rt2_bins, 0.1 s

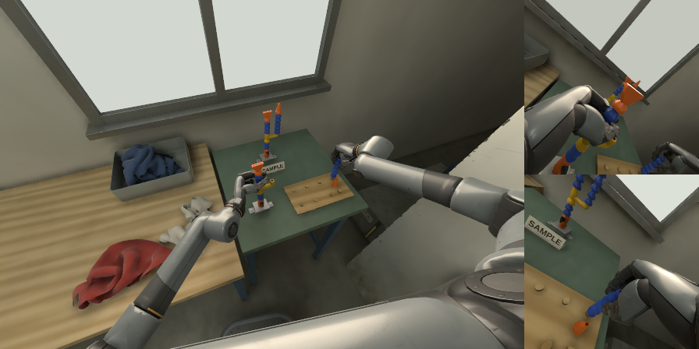R 629 -422 914, 7 -3 -100, 99 8 7, 15, tips 16 31 123, 25 63 125, 6 63 124, -13 41 60. L 547 -94 995, 34 -92 -17, -94 -35 -1, 3, tips 17 -37 123, 24 -57 125, 6 -57 124, -13 -41 63. Base. Head -10 51. Camera 126 -14 1543, 62 -11 -78, -17 -98 0

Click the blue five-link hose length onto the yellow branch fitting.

0 126 135 140 128 128 128 255 128 126 129 128 130 128 128 129 129 128 128 128 128 128 128 128 128 128 248 128 127 128 128 128 128 128 128 128 128 128 128 128 128 128 128 128
